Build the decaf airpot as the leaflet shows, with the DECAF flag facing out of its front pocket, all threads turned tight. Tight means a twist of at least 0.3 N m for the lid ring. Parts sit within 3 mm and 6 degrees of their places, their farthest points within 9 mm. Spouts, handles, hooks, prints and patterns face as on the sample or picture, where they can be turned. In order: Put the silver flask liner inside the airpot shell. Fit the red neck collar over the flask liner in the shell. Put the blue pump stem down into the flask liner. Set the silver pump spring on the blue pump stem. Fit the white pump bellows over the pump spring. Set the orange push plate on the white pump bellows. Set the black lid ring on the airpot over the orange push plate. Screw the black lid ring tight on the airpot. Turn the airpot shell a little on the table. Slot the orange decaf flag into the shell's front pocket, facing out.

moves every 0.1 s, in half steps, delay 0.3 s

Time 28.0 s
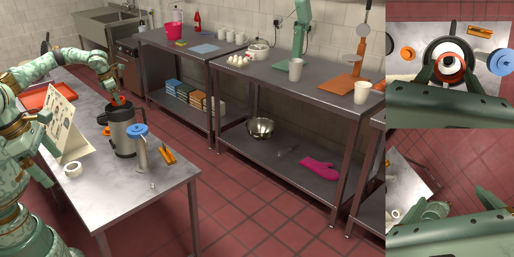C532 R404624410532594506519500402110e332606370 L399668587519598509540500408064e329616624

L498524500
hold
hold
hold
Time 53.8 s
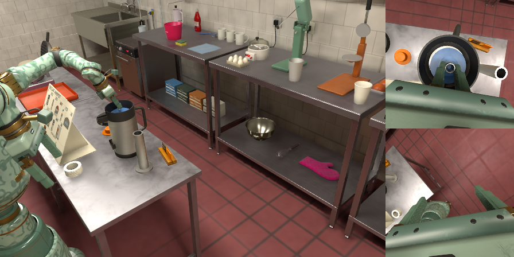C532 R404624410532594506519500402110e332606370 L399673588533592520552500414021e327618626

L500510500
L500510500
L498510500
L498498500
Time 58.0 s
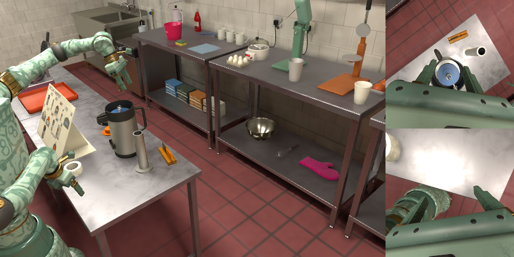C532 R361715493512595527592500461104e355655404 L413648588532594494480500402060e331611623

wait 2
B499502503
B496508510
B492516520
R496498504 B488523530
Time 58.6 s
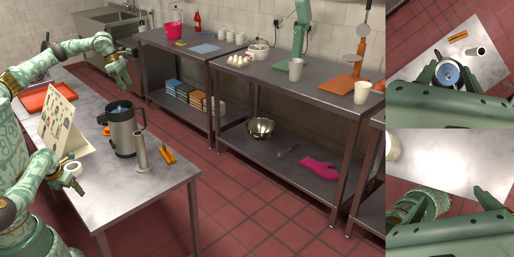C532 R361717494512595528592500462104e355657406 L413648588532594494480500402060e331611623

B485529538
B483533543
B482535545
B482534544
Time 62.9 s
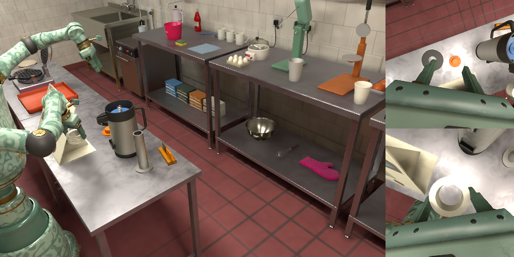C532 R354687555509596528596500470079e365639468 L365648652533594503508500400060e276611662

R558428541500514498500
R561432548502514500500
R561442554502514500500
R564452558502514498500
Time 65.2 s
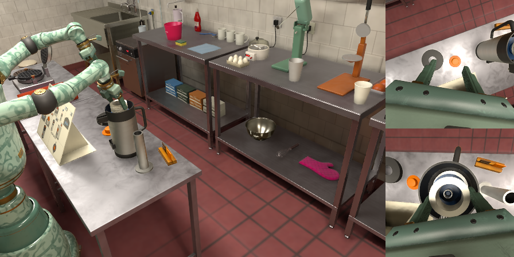C532 R399670588518595524581500441079e354623511 L365648652533594503508500400060e276611662

hold
R498502504
R499508510
R499512508
R498512504
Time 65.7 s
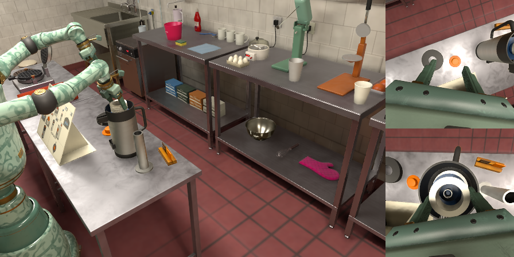C532 R399670588518595524580500441079e354623510 L365648652533594503508500400060e276611662

R500514500
R500516498
R498514498
R498510498
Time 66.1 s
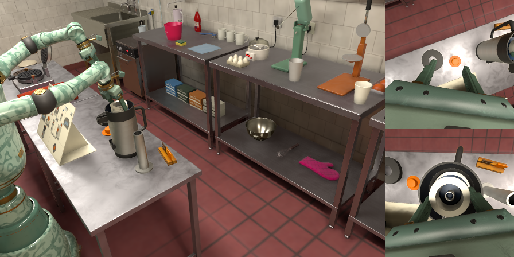C532 R399673589518595524581500441079e353624513 L365648652533594503508500400060e276611662

hold
hold
R500506500
hold
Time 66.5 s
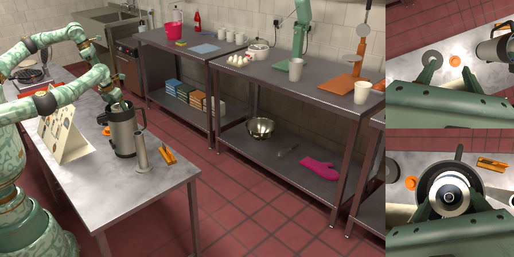C532 R399675589519595524581499441079e353626512 L365648652533594503508500400060e276611662

hold
R500502500502500502510
R500500500502500502509
hold
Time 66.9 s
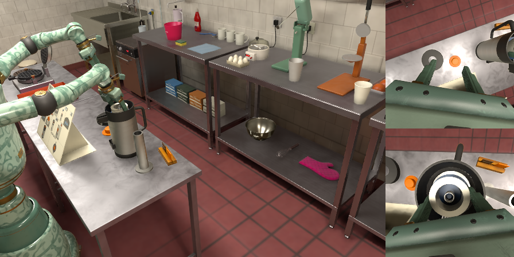C532 R399675589519595524581499441079e353626513 L364648652533594503508500400060e276611662

R498496498500500500500
hold
hold
hold
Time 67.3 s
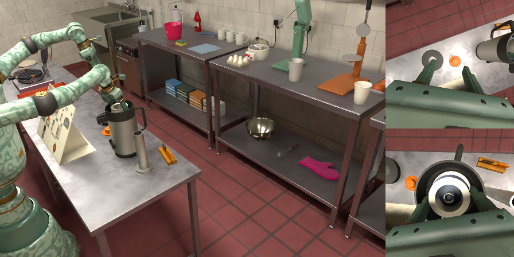C532 R399676589518595525581500441088e353626512 L365648652533594503508500400060e276611662

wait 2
R498478500 L499520494498494502500
R500454498 L501544490498488504515
R501438490 L501564486496482504500
R502432478e514470477 L500580480495474507500
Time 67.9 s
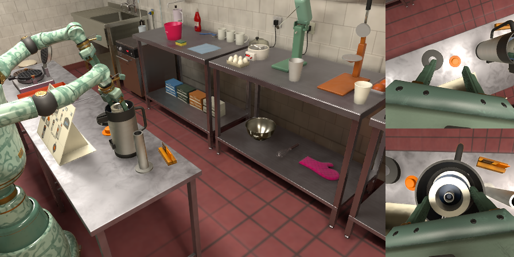C532 R399675589518595524581500441088e353626512 L365648652533594503508500400060e276611662

R505436451e531476445 L500586478497470508500
R509446425e542480416 L500586476497470508500
R511456405500504500500e543484399 L500584474497468506500
R512468398500508500500 L498584476497468506500
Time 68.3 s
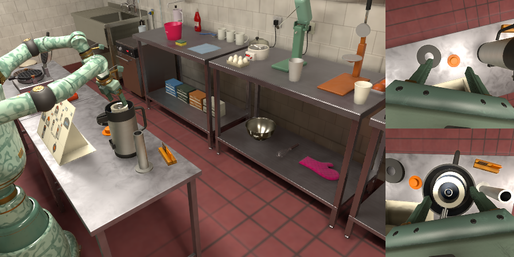C532 R399663587519595524581500441088e355620510 L365661649528596504522498403075e279615662

R512478396500510502500 L496588476497468508500
R510482395498512502500 L496590476499470508500
R512486392498514502500 L496590474500476504500
R512488392498514502500 L496590474500482502500
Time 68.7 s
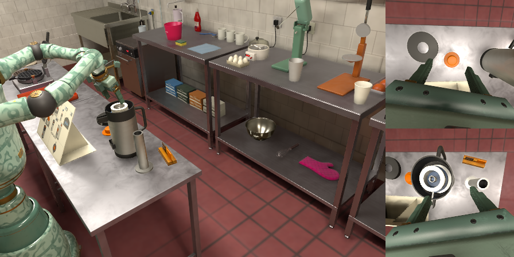C532 R402654568520595524579499438088e363616489 L365681644521597508545498411075e284620661

R510490393500514500500 L494588476
R510494393500516500500 L494582478500498500500
R510496391498518502500 L496564482
R510496391498518502500e482504417 L497544488
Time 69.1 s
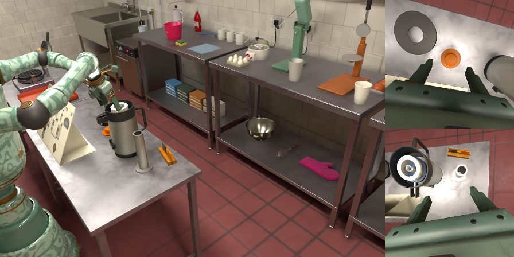C532 R405650545521595522572500431088e366615467 L364701638514598511561500421075e291628658

R510496393500516500500e478510420 L497520494e506504497
R508498393500516500500 L498506498
R508498391500516500500
R508498393500516500500
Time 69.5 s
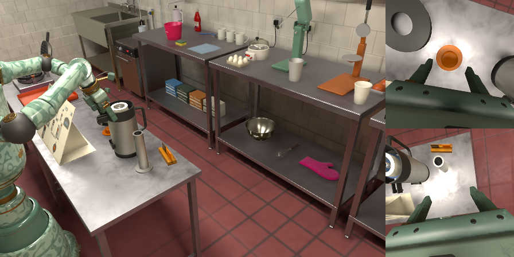C532 R407649522524595519563500422088e363615447 L363716635514598511562500422075e294635656

R506498393498516500500
R504498393498516500500 L500498500
R504498393500516498500
R504498393500514498500
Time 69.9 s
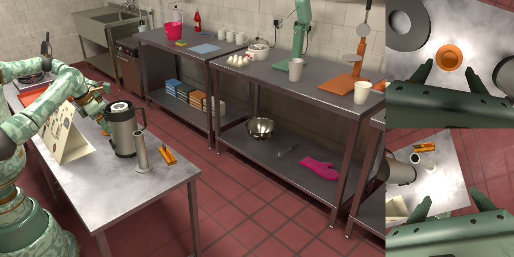C532 R409648498527595517553500415088e356617430 L363717634514598511562500422075e294634656

R500498396500512500500
R499498404500512500500
R499498424500508500500
R497498446500504500500
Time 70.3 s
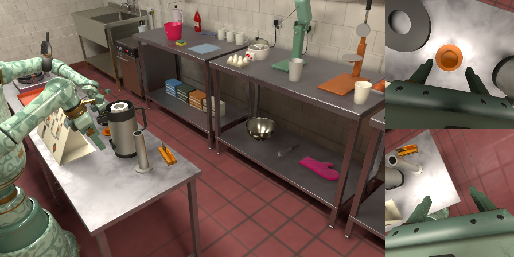C532 R410648475530595514543500410088e346618416 L363717634514598511562500422075e294634656

R497498472
hold
R500500500
hold
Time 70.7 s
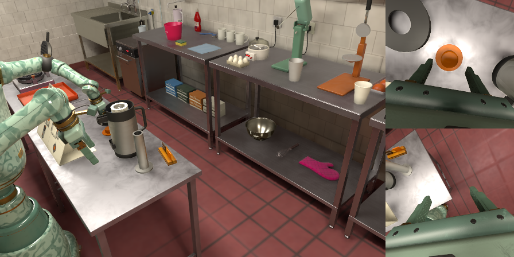C532 R410648457530595513537500407088e338619409 L363716634514598511562500422075e294634656

hold
hold
L500524500
L500548500
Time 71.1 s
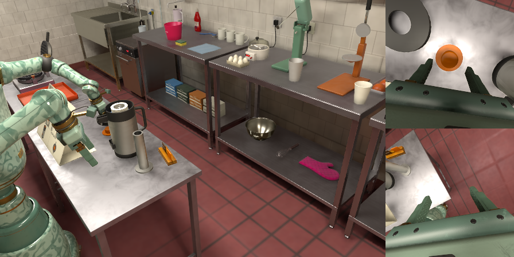C532 R410648456530595512537500407088e338619408 L363717634514598511562500422075e294634656

L500554500
L502550500
L502546502
L502538502
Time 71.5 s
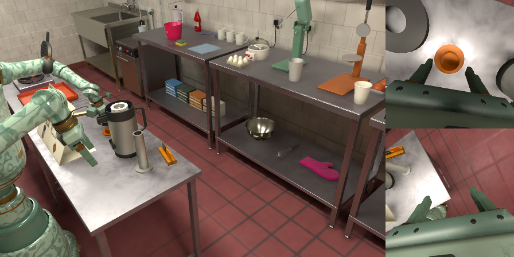C532 R410648456530595512537500407088e338619408 L363723634514598511562500422075e295637655

L502522500
hold
hold
L498498500500500500470
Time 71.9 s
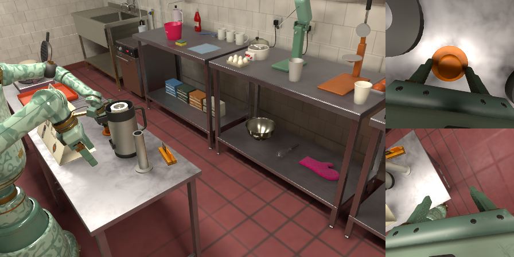C532 R410648456530595512537500407088e338619408 L363733635514598511562500422075e297642653

hold
hold
hold
hold
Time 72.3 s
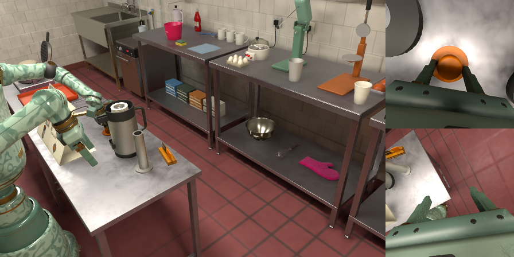C532 R410648456530595512537500407088e338619408 L363733635514598511562500422060e298643653

hold
L500474500
L502446498
L507420493
L513404487
L518396480
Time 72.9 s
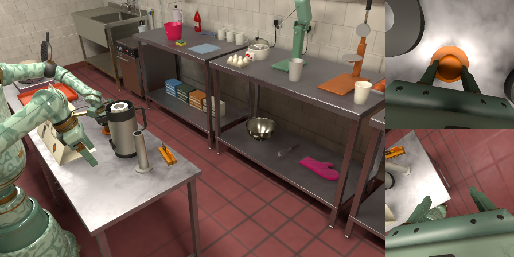C532 R410648457530595512537500407088e338619408 L364729635514598511562500422050e297642653

L522396478e514448499
L524396474498502500500e520446494
L525396471498506502500
L525398469500520502500
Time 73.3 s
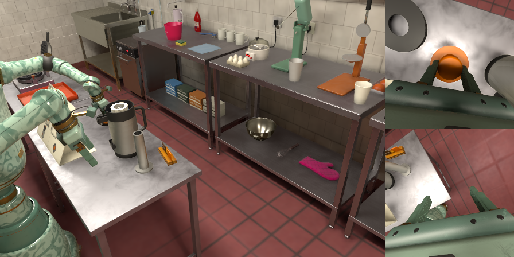C532 R410648456530595512537500407088e338619408 L367709631514598511562500422050e297633655

L527400465500530502500
L527404463500534502500
L526408461500536502500
L526416457498538500500
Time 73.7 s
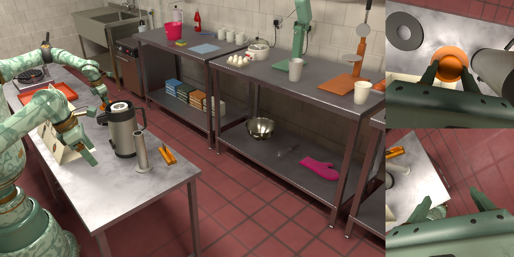C532 R410648456530595512537500407088e338619408 L373686625514599509553500416050e301622654

L528422453498538500500
L531432447500538500500
L538444436502536500500
L547464427500536498500
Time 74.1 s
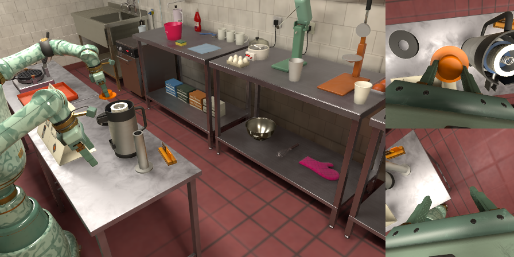C532 R410648456530595512537500407088e338619408 L379667616515599504528500404050e306612649

L553484423500536498500
L557506422500536498500
L557522426500534498500
L543532450500526496500
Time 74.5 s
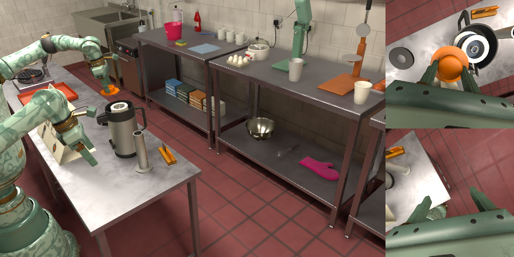C532 R410648456530595512537500407088e338619408 L388657602516599500500500400050e315605640

L523536472500516496500
L507522491500508498500
L500508500
hold
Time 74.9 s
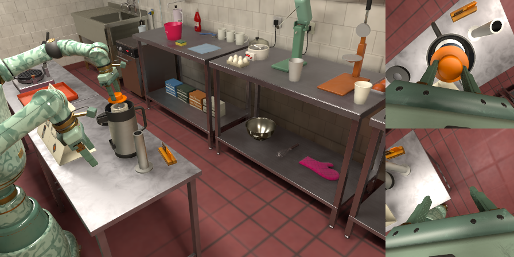C532 R410648456530595512537500407088e338619408 L399662588517599496478500403050e326608627

hold
L498500500
L496502500
L496510500
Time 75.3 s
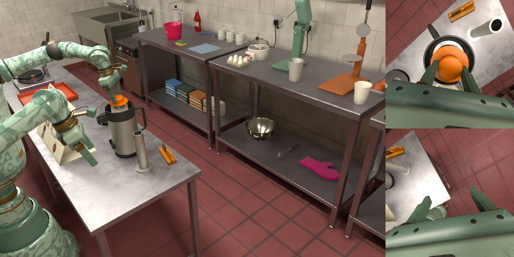C532 R410648456530595512537500407088e338619408 L399664587517598495475500403050e327610626

L498516500
L500518500
L500516500
L498514500
